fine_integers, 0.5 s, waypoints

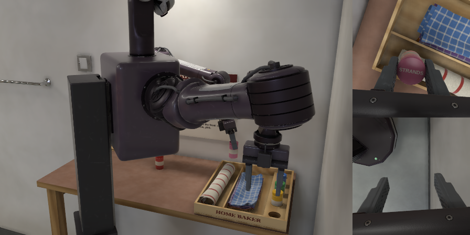R 302 -268 241, -1 0 -100, 75 -66 -1, 66. L 510 242 154, 24 -10 -97, -39 -92 0, 37. Base. Camera -194 -948 672, 33 90 -28, 94 -35 0
30178,-26839,24092,-28566,-12983,122,6557,50997,24229,15350,30015,-6155,3984,3709,0,0,0

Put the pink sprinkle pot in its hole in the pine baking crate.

30200,-26957,24047,-28560,-12981,122,6557,66462,12784,11958,30364,-4868,4039,3430,-11,2,2
